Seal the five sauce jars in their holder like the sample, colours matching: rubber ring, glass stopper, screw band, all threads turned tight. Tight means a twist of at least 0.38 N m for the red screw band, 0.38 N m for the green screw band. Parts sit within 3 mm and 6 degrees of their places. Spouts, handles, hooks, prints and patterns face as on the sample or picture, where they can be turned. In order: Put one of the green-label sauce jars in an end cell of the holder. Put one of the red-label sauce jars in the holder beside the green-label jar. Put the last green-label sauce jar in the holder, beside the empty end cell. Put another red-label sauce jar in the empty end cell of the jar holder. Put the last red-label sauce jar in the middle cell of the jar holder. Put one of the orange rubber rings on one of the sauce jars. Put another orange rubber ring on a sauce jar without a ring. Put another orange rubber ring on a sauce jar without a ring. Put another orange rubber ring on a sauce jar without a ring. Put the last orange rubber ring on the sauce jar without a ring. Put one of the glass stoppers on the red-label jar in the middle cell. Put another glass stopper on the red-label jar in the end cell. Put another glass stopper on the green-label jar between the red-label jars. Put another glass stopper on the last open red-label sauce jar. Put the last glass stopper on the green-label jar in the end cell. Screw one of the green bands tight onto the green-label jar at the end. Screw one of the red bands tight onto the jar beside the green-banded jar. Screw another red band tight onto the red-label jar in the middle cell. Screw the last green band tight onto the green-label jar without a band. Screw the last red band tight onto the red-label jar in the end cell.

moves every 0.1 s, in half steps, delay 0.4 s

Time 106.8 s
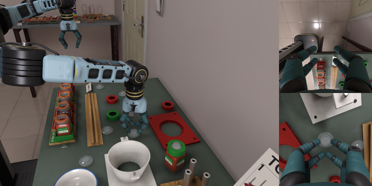C531 R492621398501600499400501507025t518480631i519521631m481508627r481490628e428545357 L407587524500600500597500522042t519529631i519470631m481471631r481529631e344547565

R367466570501484503500
R367466570501484503500
R368464568501484503500
R368464568501484503500e503474517
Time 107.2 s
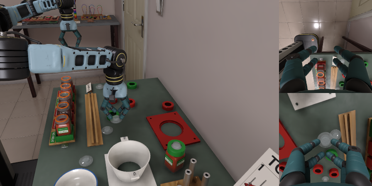C531 R473614408501600500400501498025t518480631i519521631m481508627r481490628e424539351 L406587524500600500597500522042t519529631i519470631m481471631r481529631e344547565

R368466568499482502500e507472526
R367466570499482502500e511466541
R368468568499484502500
R377474564501484503500
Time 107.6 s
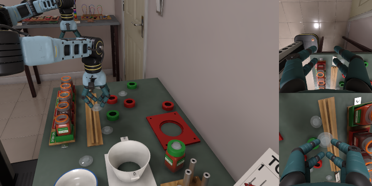C531 R453609419501600500401501490025t518480631i519521631m481508627r481490628e423536351 L406587524500600500597500522042t519529631i519470631m481471631r481529631e344547565

R389482557501486503500
R414494542
R438506530
R462508517
